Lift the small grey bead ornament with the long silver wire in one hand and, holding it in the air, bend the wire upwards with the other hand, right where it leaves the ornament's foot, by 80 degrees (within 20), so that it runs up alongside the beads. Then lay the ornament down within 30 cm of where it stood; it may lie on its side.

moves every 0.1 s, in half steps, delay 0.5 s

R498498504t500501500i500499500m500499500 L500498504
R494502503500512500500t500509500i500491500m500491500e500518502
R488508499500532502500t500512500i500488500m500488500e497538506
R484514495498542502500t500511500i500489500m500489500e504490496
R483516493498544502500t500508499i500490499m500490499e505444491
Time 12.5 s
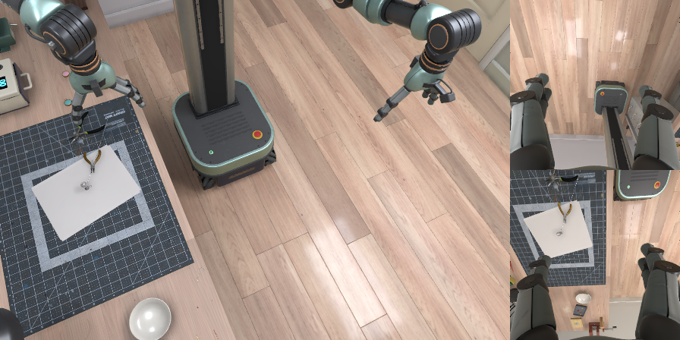C562 R418688385500600500591500542126t500425646i512574647m488574647e356618434 L595688391500600500409500458126t500575645i512426647m488426647e563656459

R486512495500542502500t500507500i500489500m500489500e505450493
R486512495500544502500t500506500i500489500m500489500e502480496
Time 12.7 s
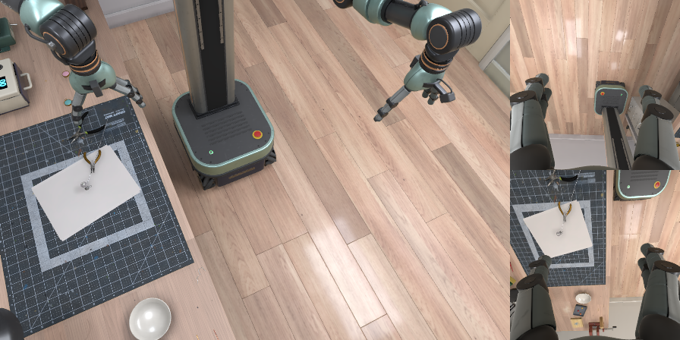C562 R418688385500600500592500539126t500428646i512571647m488571647e356620434 L595688391500600500409500458126t500575645i512426647m488426647e563656459

R477518492498558502500t500506500i500488500m500488500e500514502
R467526487498574502500t500507500i500489500m500489500e493544511
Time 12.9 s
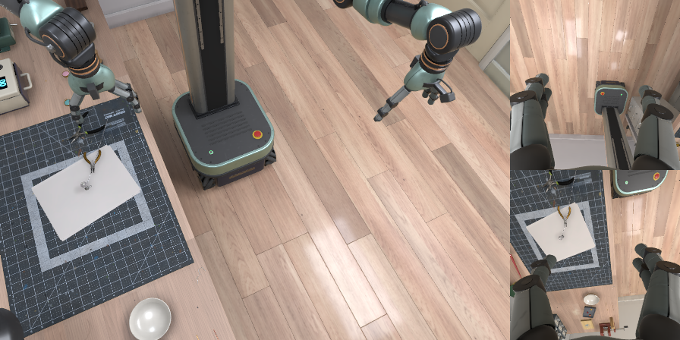C562 R416691383499600500598501519106t500437646i512561647m488561647e356620434 L594688391500600500409500458126t500575645i512426647m488426647e563656459

R461530488498584502500t500508500i500489500m500489500e493576515
R463530487498584504500t500508500i500490500m500490500e498594518
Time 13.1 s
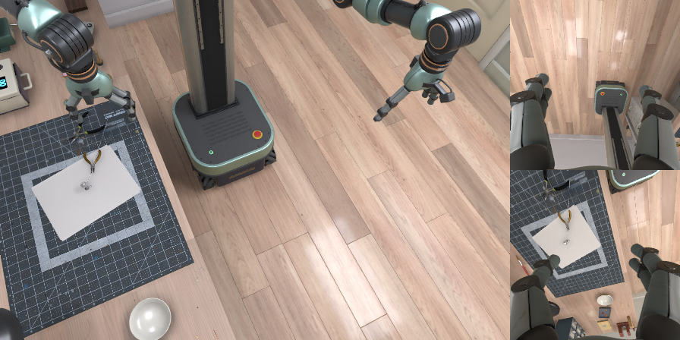C562 R415692382498600500600501507098t500441646i512556647m488556647e357614433 L594688391500600500409500458126t500575645i512426647m488426647e563656459

R467528487498586504500t500509500i500495500m500495500e505590514
R469528487498584504500t500509500i500496500m500496500
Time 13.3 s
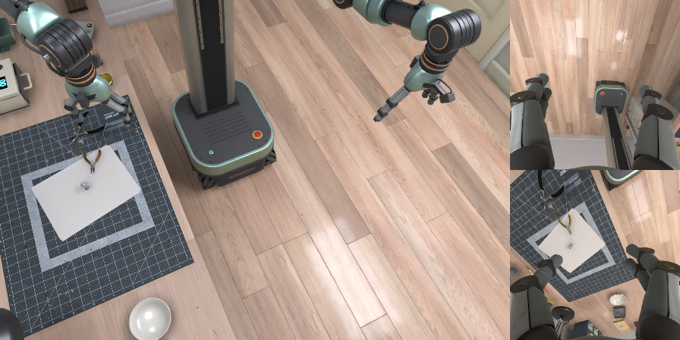C562 R413694381498600500599502487088t500444646i512549647m488549647e357616433 L595688391500600500409500458126t500575645i512426647m488426647e563656459

R468530485498586504500t500509500
R468530485498584504500t500501500i500496500m500496500
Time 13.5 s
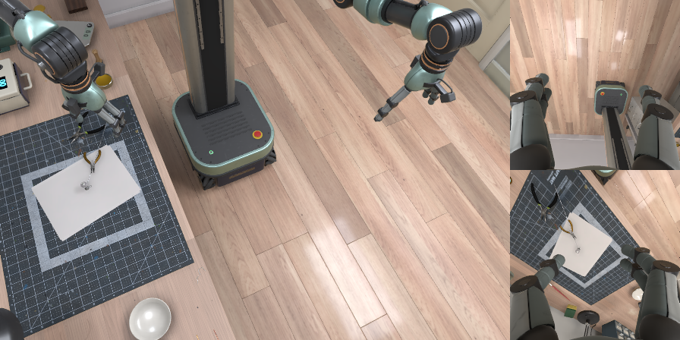C562 R409698379497600501590503457077t500449646i512543647m488543647e356623435 L595688391500600500409500458126t500575645i512426647m488426647e563656459

R468530485498586504500t500510498i500489498m500489498
R466528485498586504500t500502500i500498500m500498500
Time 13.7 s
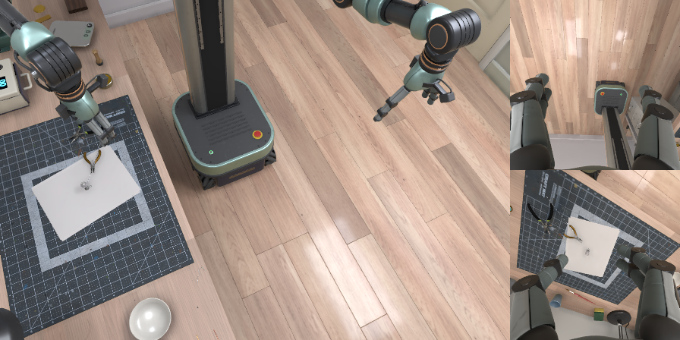C562 R405701377496600502572504431067t500453646i512538647m488538647e356633436 L594688391500600500409500458126t500575645i512426647m488426647e563657459

R466528485498586504500t500502500i500502500m500502500
R468530485498584504500
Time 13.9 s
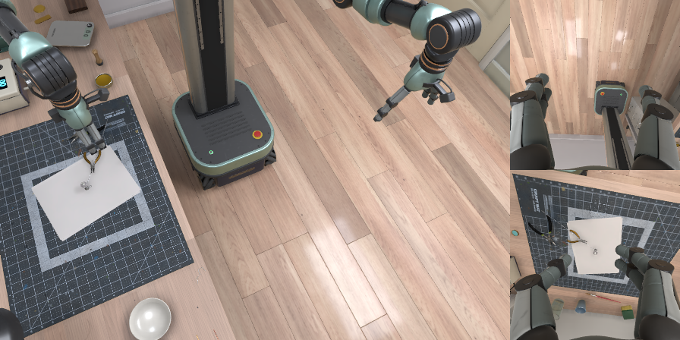C562 R401705375496600503546505411061t500459646i512537647m488537647e357639437 L595688391500600500409500458126t500575645i512426647m488426647e563656459

R471528487498580504500
R473524486498574504500i500502500m500502500
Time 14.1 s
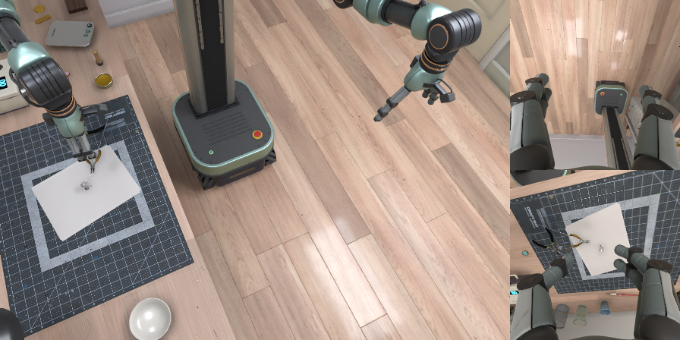C562 R398709373496600504516505401055t500461646i512533647m488533647e358645438 L595688391500600500409500458126t500575645i512426647m488426647e563656459

R475522488498566504500
R481518492498556504500
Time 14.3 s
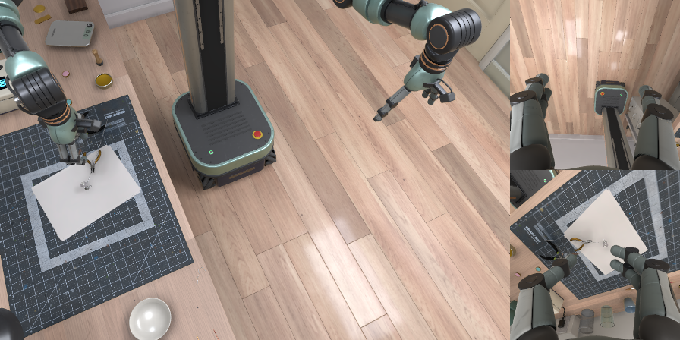C562 R394712371496600505483505402052t500463645i512532646m488532646e360648438 L595688391500600500409500458126t500575645i512426647m488426647e563656459

R486514495498544502500
R488508497498532502500
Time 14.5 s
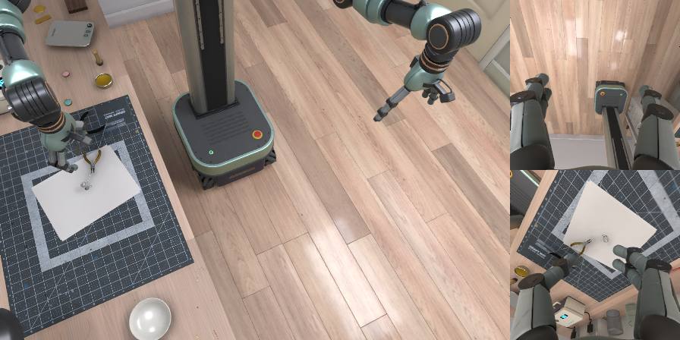C562 R391715369496600507455504411054t500463646i512535647m488535647e361652438 L595688391500600500409500458126t500575645i512426647m488426647e563656459

R492504499498518502500
R498500502498506500500
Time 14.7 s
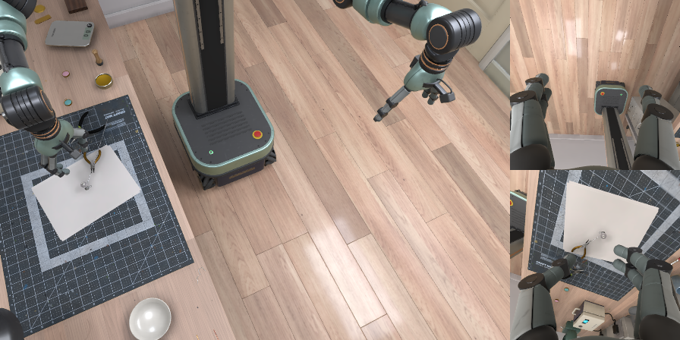C562 R388718367497600507433503426055t500463646i512535647m488535647e363655438 L595688391500600500409500458126t500575645i512426647m488426647e563656459

hold
R500496504500500500500
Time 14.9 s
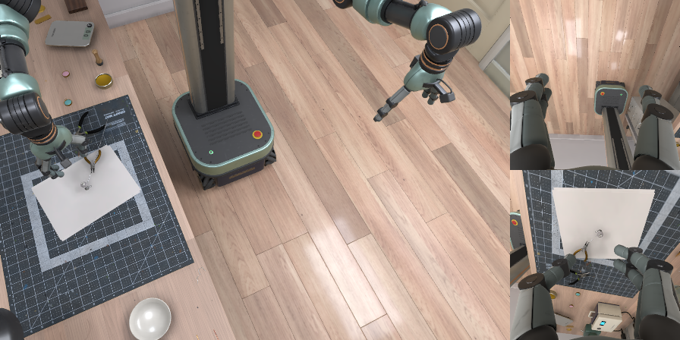C562 R386720366497600508421502438055t500463646i512536646m488536646e364656438 L595688391500600500409500458126t500575645i512426647m488426647e563656459

R502496502
hold
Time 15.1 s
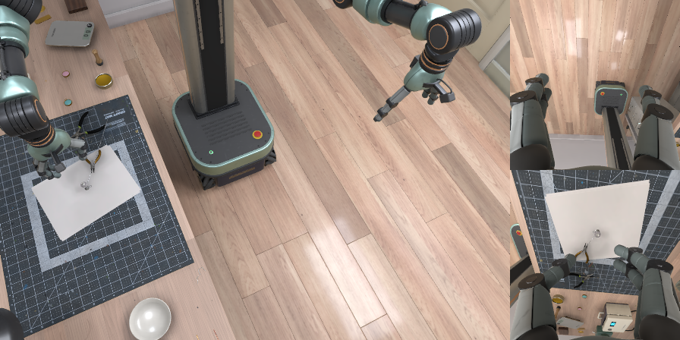C562 R385721366497600507416502445055t500463646i512536646m488536646e364657438 L594688391500600500409500458126t500575645i512426647m488426647e563656459

hold
R500504504e504512500 L502506504e502504498
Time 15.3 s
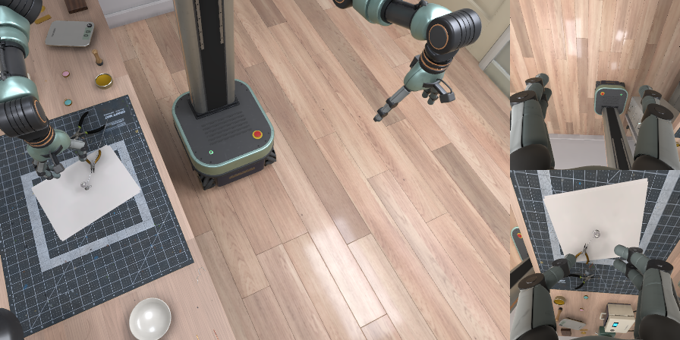C562 R385721366497600507416502445055t500463646i512536646m488536646e364656438 L595688391500600500409500458126t500575645i512426647m488426647e563656459

R500520504e504526500 L500522504e502520498
R500536504e504542500 L500538504e500534500
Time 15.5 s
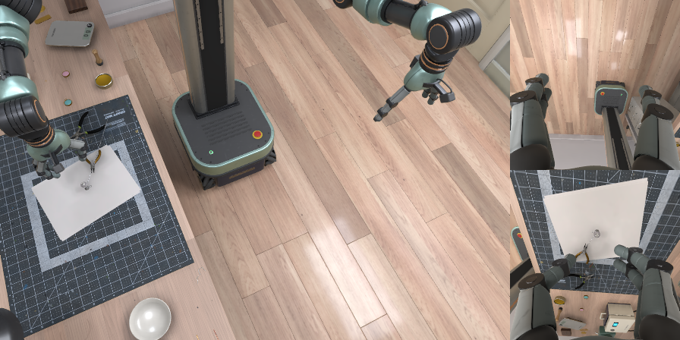C562 R385721365497600507416502445055t500463646i512536646m488536646e364657438 L595688391500600500409500458126t500575645i512426647m488426647e563656459

R500546502e508552499 L500548502e500540500
R500546502e508552499 L502548502e500540500
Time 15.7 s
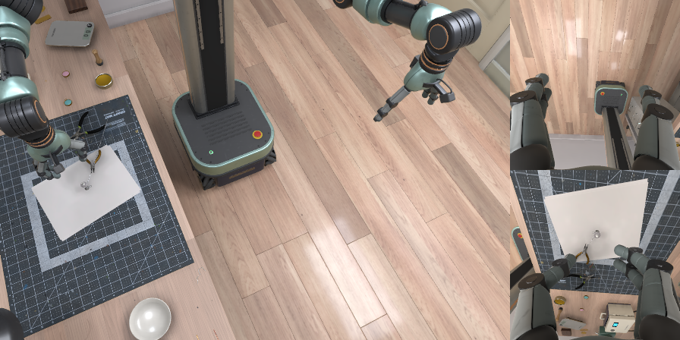C562 R386721365497600507416502445055t500463646i512536646m488536646e364657438 L595688391500600500409500458126t500575645i512426647m488426647e563656459

R500542504e504546500 L500542502e500538500
R500534504e502542500 L500534504e500536498
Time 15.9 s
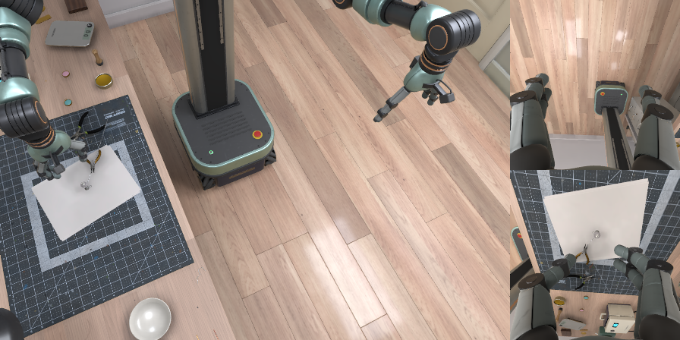C562 R386725366497600507416502445055t500463646i512536646m488536646e364659438 L595692391500600500409500458126t500575645i512426647m488426647e563659459

R500536504e504544498 L500536504e500538498
R500532504e502542498 L500532504e502536498
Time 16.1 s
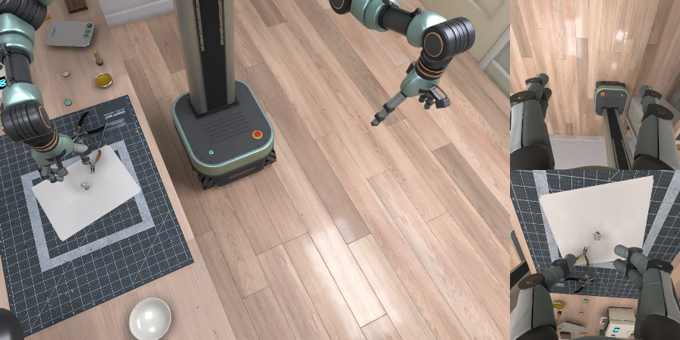C562 R385729365497600507416502445055t500463646i512536646m488536646e365664438 L595696391500600500409500458126t500575645i512426647m488426647e563663459

R500520504e498532498 L500522504e502528496
R500504502
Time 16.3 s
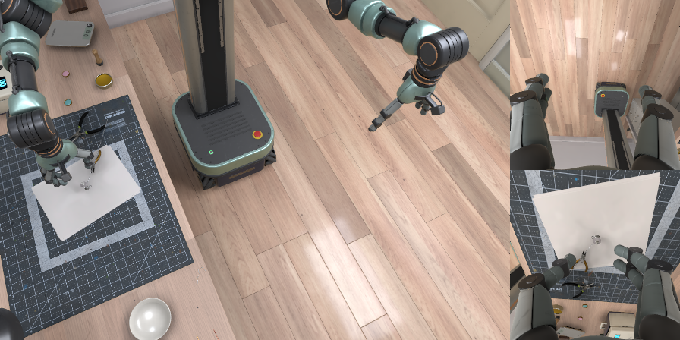C562 R385734365497600507416502445055t500463646i512536646m488536646e365669438 L595701390500600500409500458126t500575645i512426647m488426647e563668459

hold
hold
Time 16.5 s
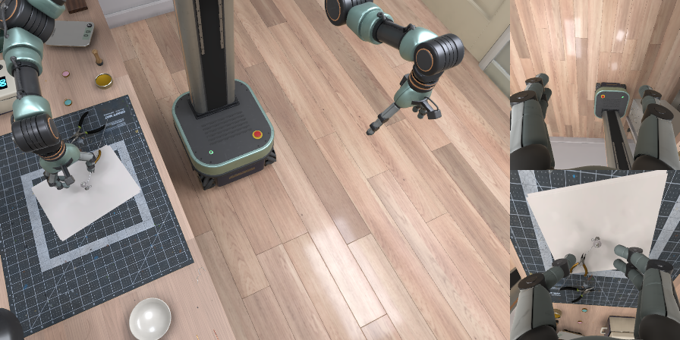C562 R385738365497600507416502445055t500463646i512536646m488536646e365673438 L595705391500600500409500458126t500575645i512426647m488426647e563672459

hold
hold
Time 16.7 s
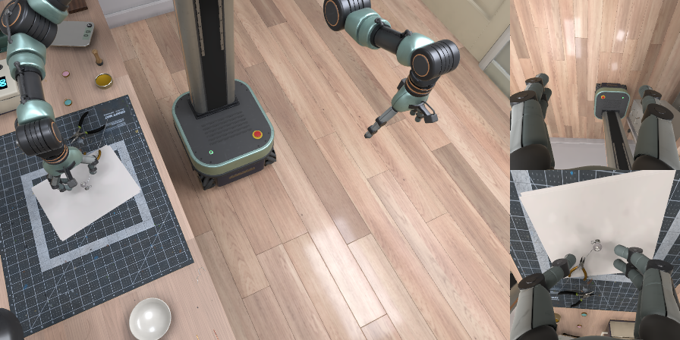C562 R386741366497600507416502445055t500463646i512536646m488536646e364676438 L595708391500600500409500458126t500575645i512426647m488426647e563676459

R500514504t500508500i500493500m500493500
R498530504t500512500i500488500m500488500
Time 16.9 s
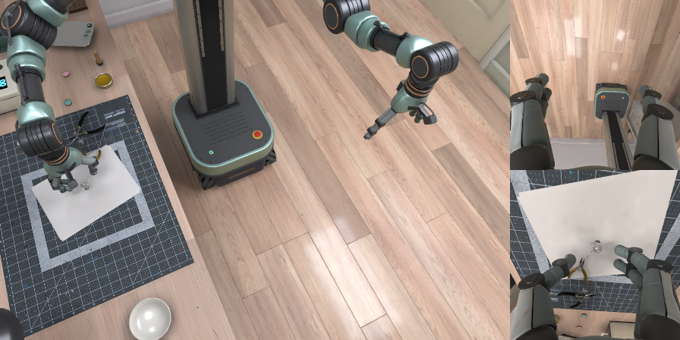C562 R385741365497600507416502445055t500463646i512536646m488536646e364676438 L595708391500600500409500458126t500575645i512426647m488426647e563676459

R496534504t500512500i500488500m500488500
R498530504t500512500i500488500m500488500
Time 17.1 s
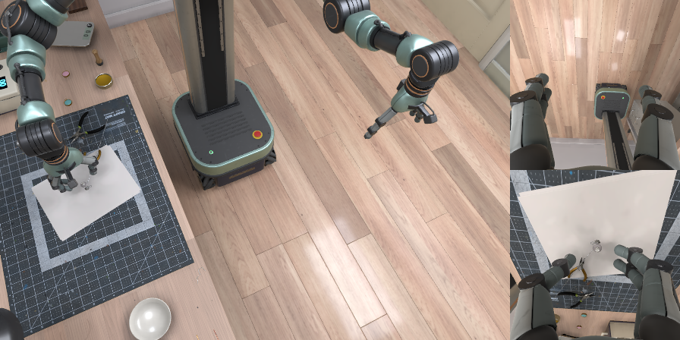C562 R385741365497600507416502445055t500463646i512536646m488536646e364676438 L595708391500600500409500458126t500575645i512426647m488426647e563676459

R500522504t500512500i500488500m500488500
R498516504t500512500i500488500m500488500
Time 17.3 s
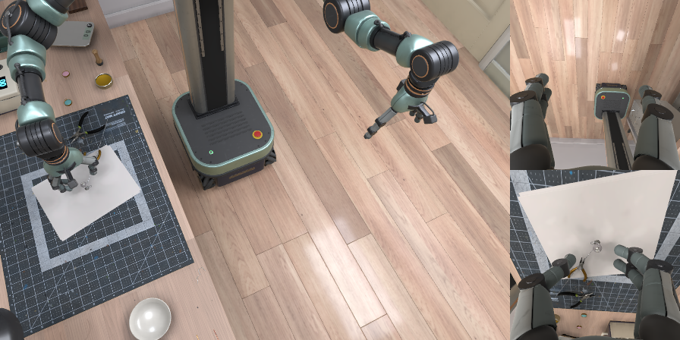C562 R385742365497600507416502445053t500464646i512535647m488535647e365677438 L595708391500600500409500458126t500575645i512426647m488426647e563676459

Rt500504499i500497499m500497499
R500500504500502500500t500503500i500497500m500497500
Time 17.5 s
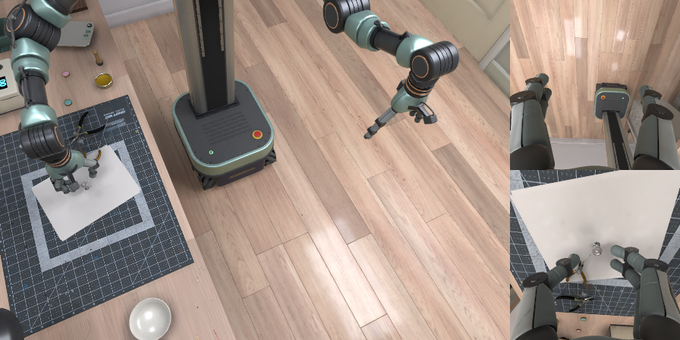C562 R385747366497600508416502445036t500473646i512526647m488526647e366680438 L595708391500600500409500458126t500575645i512426647m488426647e563676459

Rt500504498i500497499m500497499
Rt500510497i500492498m500492498
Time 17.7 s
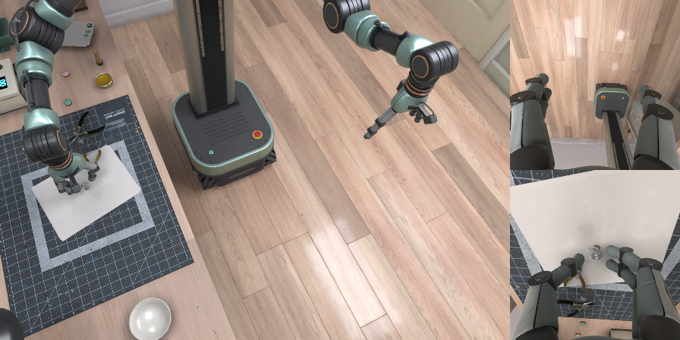C562 R385749366497600507416502445023t500480646i512520647m488520647e367682439 L595708391500600500409500458126t500575645i512426647m488426647e563676459

Rt500514494i500489496m500489496
Rt500510496i500491497m500492497
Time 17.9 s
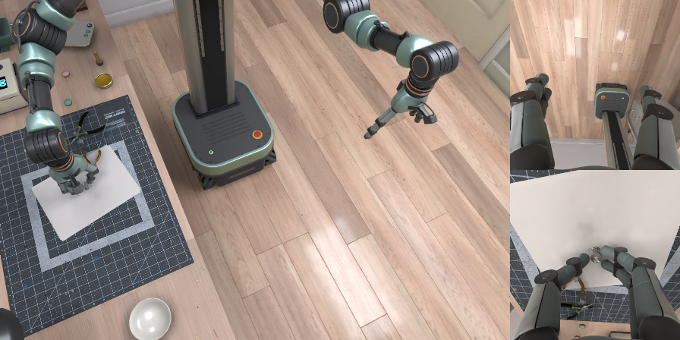C562 R385751366497600507416502445012t500485646i512515647m488514647e368683439 L595708391500600500409500458126t500575645i512426647m488426647e563676459

Rt500510496i500491497
hold
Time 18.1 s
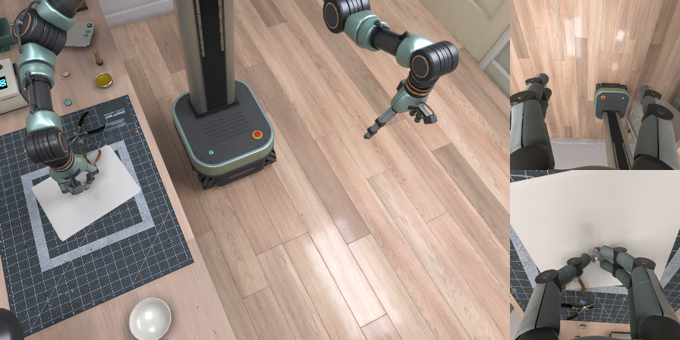C562 R385751366497600508416502446011t500486645i512514646m488514646e368683439 L595708391500600500409500458126t500575645i512426647m488426647e563676459

Rm500492497
hold
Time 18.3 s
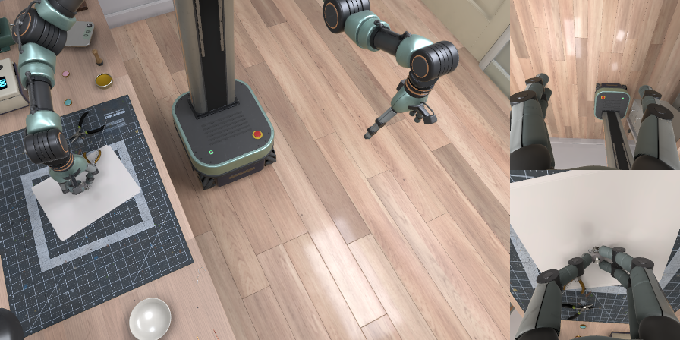C562 R385751366497600508416502446007t500488645i512513646m488512646e368683439 L595708391500600500409500458126t500575645i512426647m488426647e563676459

hold
hold
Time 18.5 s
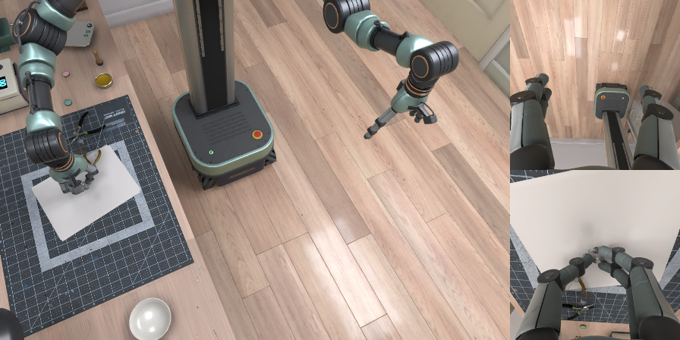C562 R385751366497600508416502446006t500489645i512513646m488512646e368683439 L595708391500600500409500458126t500575645i512426647m488426647e563676459

hold
Ri500490496
R500488504
R502476504
R504466504t500511495
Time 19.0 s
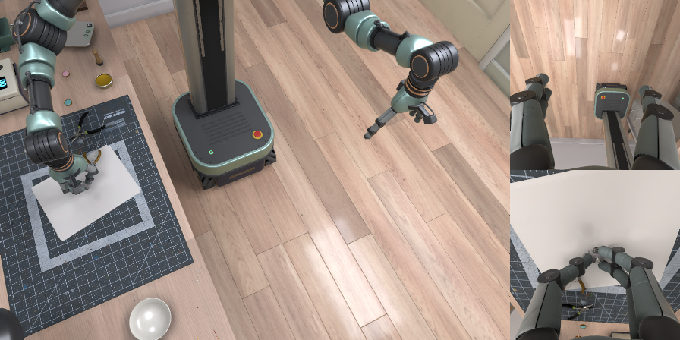C562 R385751366497600508416502446006t500489645i512513646m488512646e368683439 L595708391500600500409500458126t500575645i512426647m488426647e563676459

R506460503
R511458505
R513460507
R509474505i500490496m500492497
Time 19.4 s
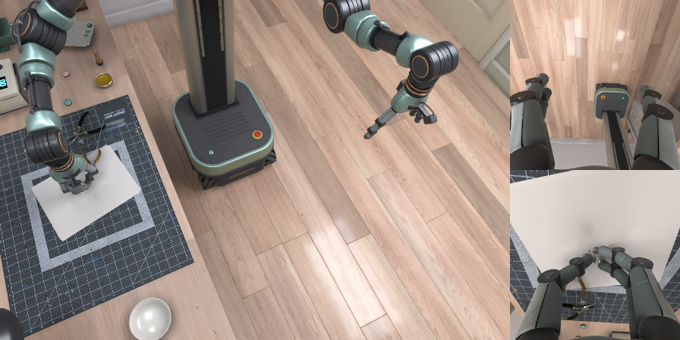C562 R385749366497600508416502446006t500488645i512513646m488512646e367681439 L595708391500600500409500458126t500575645i512426647m488426647e563676459

R502490504
hold
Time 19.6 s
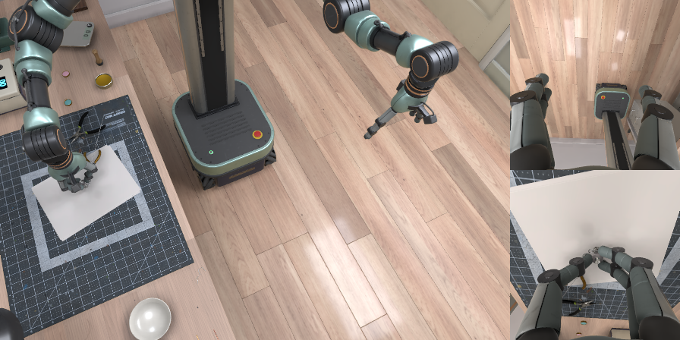C562 R385746366497600507416502446006t500489644i512512646m488511646e365679438 L595708391500600500409500458126t500575645i512426647m488426647e563676459

hold
hold
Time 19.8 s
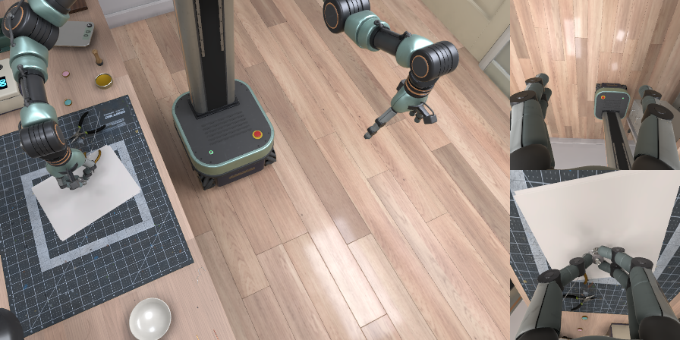C562 R387741366497600507416502446006t500489644i512512646m488511646e364676438 L595708391500600500409500458126t500575645i512426647m488426647e563676459

hold
R503494506
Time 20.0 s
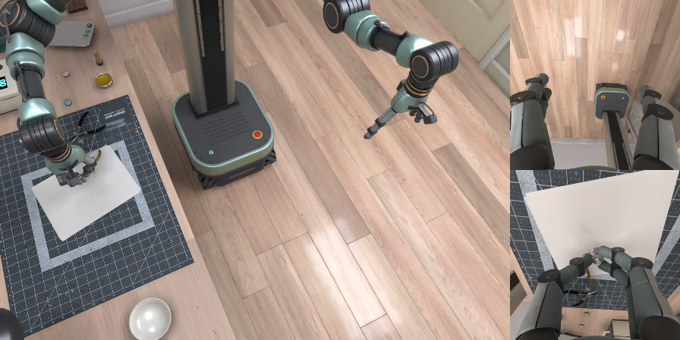C562 R387739367497600507416502446005t500489644i512512646m488511646e363675438 L595708391500600500409500458126t500575645i512426647m488426647e563676459

hold
hold
hold
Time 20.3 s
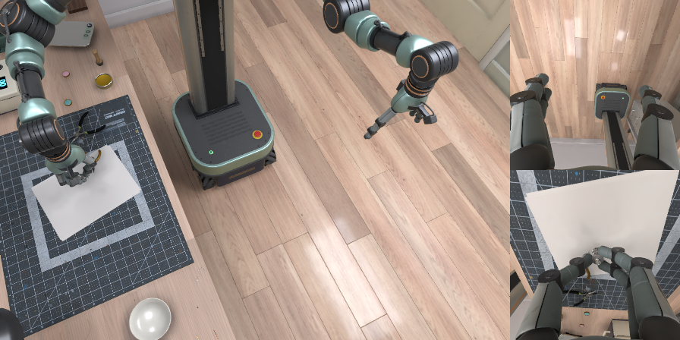C562 R387740367497600508416502446005t500489644i512512646m488511646e363675438 L595708391500600500409500458126t500575645i512426647m488426647e563676459

R523496508503508494500t500516492i500486494m500487495 L492502503490506501500t500492500i500509500m500509500
R549494514507516487500t500517491i500485493m500486494 L482504506480514500500t500488500i500512500m500512500
R576492517509522483500 L475508508470522499500t500489500i500511500m500511500
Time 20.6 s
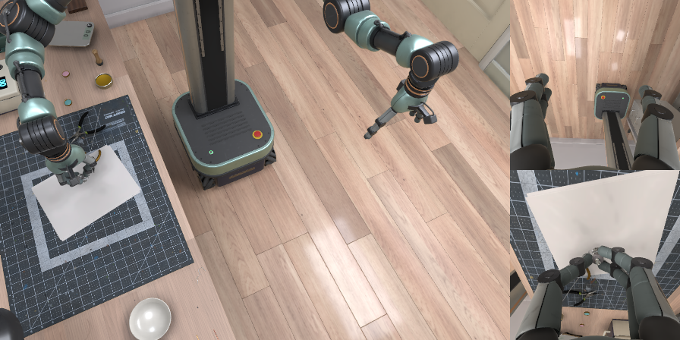C562 R387739367497600508416502446005t500489644i512512646m488511646e363675438 L595708391500600500409500458126t500575645i512426647m488426647e563676459

R588490520512526479500i500485493 L469510509464526499500t500491500i500511500m500511500
R601490523514530475500 L467512511462530499500t500493500i500511500m500511500
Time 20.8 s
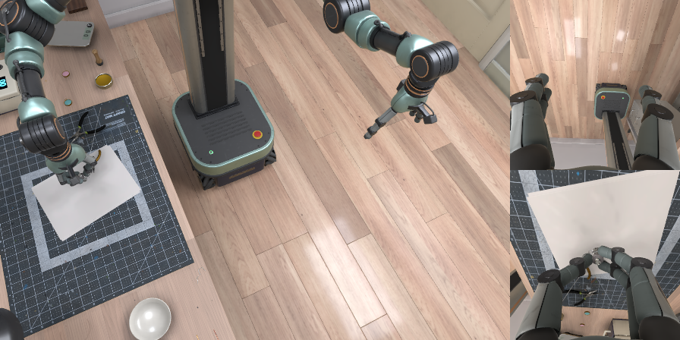C562 R387739367497600508416502446005t500489644i512512646m488511646e363675438 L595708391500600500409500458126t500575645i512426647m488426647e563676459

R604492523514532475500 L465512509460530500500t500494500i500511500m500511500
R604492523516532474500 L465512509460530500500t500494500i500511500m500511500
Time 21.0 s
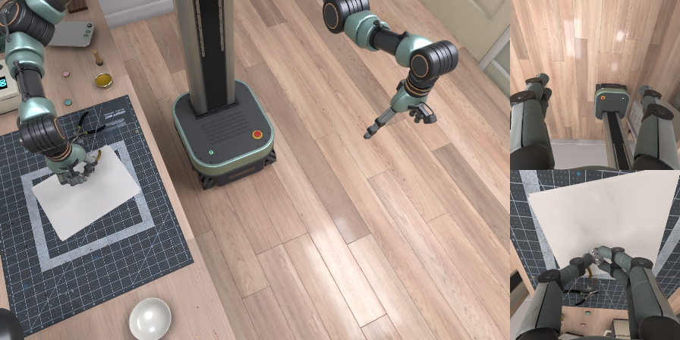C562 R393739368503599510413507451005t500489644i512512646m488511646e365677437 L593709391500600493407498463117t500568646i512434647m488434647e562681462

R609490524516532472500 L463512509458532500500t500494500i500511500m500511500
R607492524514532473500 L465512507458530500500t500493500i500511500m500511500
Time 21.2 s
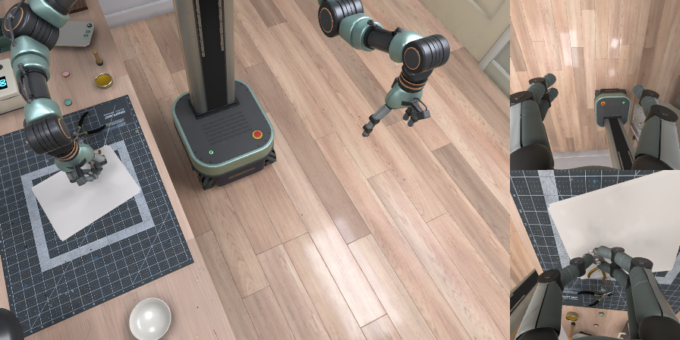C562 R400738369509599513410513458004t500489644i512512646m488511646e368681437 L590710391500599483405495470108t500563646i512438647m488438647e560690467

R607492524516532472500 L465514509460530500500t500492500i500511500m500511500
R607492524516534472500 L465514507458532500500t500491500i500512500m500512500
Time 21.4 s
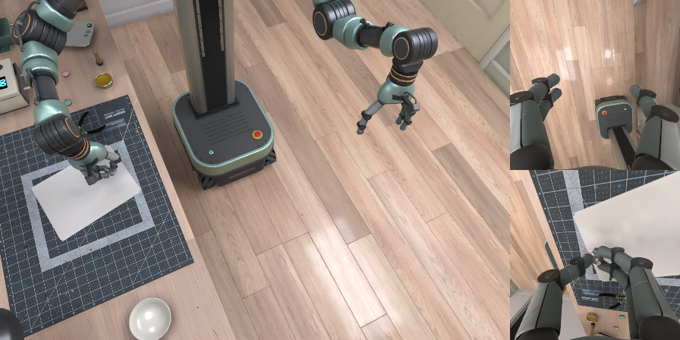C562 R414737372522596517408526472004t500489644i512512646m488511646e371685436 L585711391497594466402491485094t500558646i512447647m488447647e559697474

R607492524514532475500 L465512507458530500500t500491500i500512500m500512500
R607494524514532475500 L465512507460530500500t500491500i500512500m500512500
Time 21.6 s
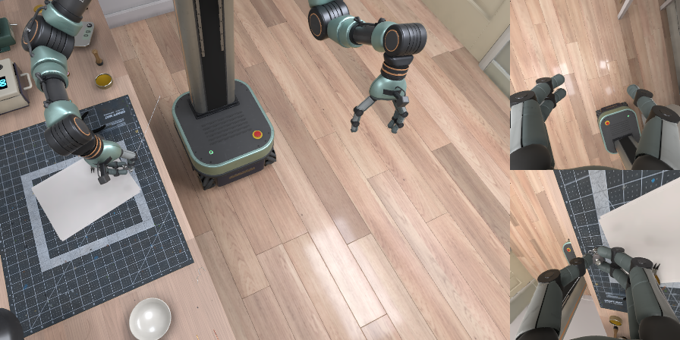C562 R423737374531593519408534482004t500489644i512512646m488511646e375689437 L582712392494589455401490495087t500556646i512451647m488451647e557703482

R609494524516534472500 L465514507458532500500t500491500i500513500m500513500
R605492525516532472500 L466514505458532500500t500489500i500513500m500513500
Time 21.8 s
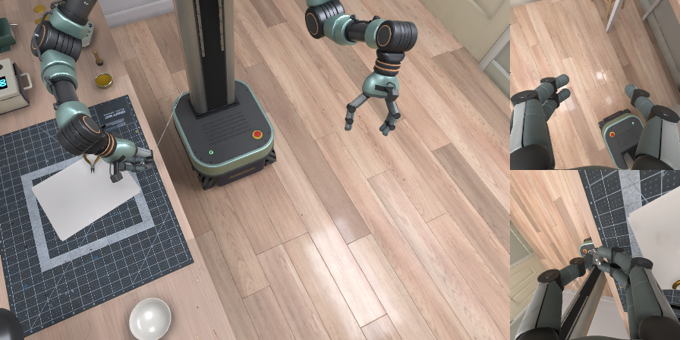C562 R435736376543588519410544496004t500489644i512512646m488511646e378693438 L578714392488581443401491508077t500551646i512458647m488458647e557708490

R609492526516532472500 L464516505458532500500t500488500i500512500m500512500
R605494525514532473500 L464514505458530500500t500487499i500506499m500506499
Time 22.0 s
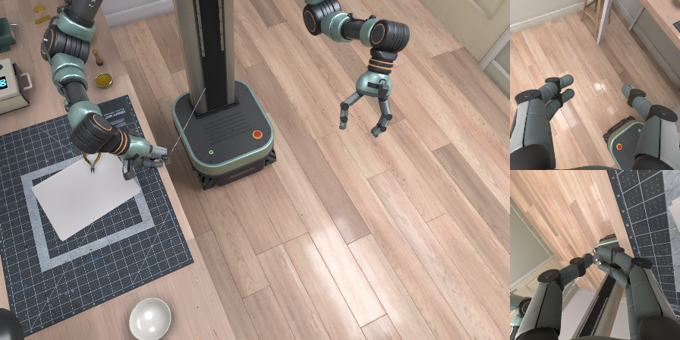C562 R450735379556581518417554512004t500489644i512512646m488511646e382697440 L573715392479569431403495524061t500545646i512467647m488467647e557712498

R605494525514532473500 L464514505458530500500t500487499i500504499m500504499
R607494526516534474500 L464514505458532500500t500487500
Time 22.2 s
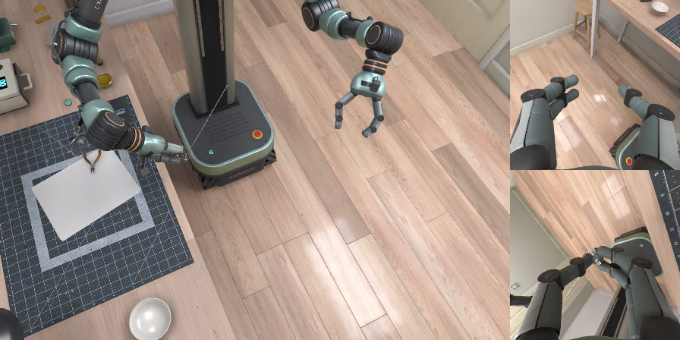C562 R459735381563576516423559522004t500489644i512512646m488511646e387702443 L569716393473561425406498533052t500541646i512472647m488472647e557714505

R607492524514532475500 L464512503458532500500t500496499i500505499m500505499
R599494523512530475500 L466510501460528500500t500498500i500501500m500501500
